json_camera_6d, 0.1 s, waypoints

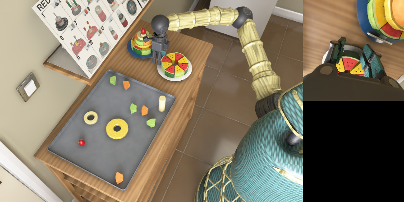R 40 -233 1502, 0 54 84, 43 -76 49, 53. Camera 2036, 1 -54 -84
{"arm": {"position": [0.040, -0.233, 1.502], "rotation": [-0.902, -0.364, 0.233, 0.432, -0.758, 0.488], "gripper": 0.053}}

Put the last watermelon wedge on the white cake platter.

{"arm": {"position": [0.040, -0.233, 1.501], "rotation": [-0.899, -0.366, 0.241, 0.438, -0.756, 0.486], "gripper": 0.064}}
